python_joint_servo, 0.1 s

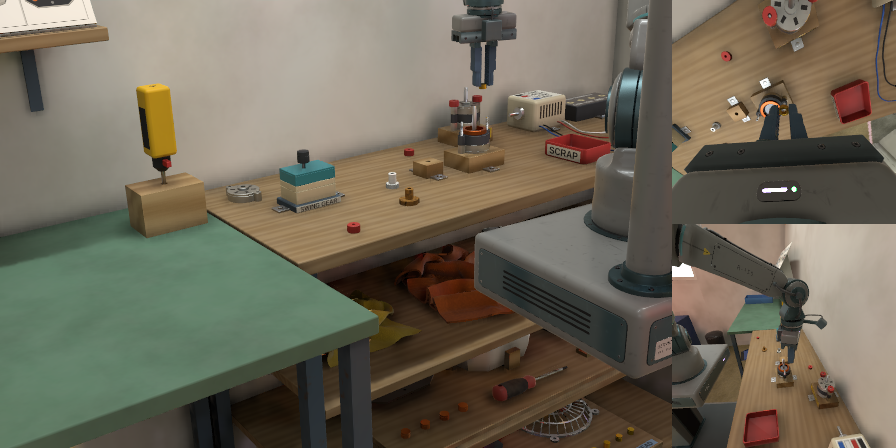R joints 54 32 59 102 -30 64 -150, 536 -88 956, 0 0 -100, -25 -97 0, 14. Torso joints 440. Camera -677 889 1252, 83 -44 -35, -48 -87 -4
arm.servo_j([0.941, 0.555, 1.030, 1.777, -0.527, 1.116, -2.624])
arm.gripper.move(0.014)
torso.move(0.440)

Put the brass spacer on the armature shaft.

arm.servo_j([0.987, 0.538, 1.131, 1.858, -0.547, 1.102, -2.764])
arm.gripper.move(0.000)
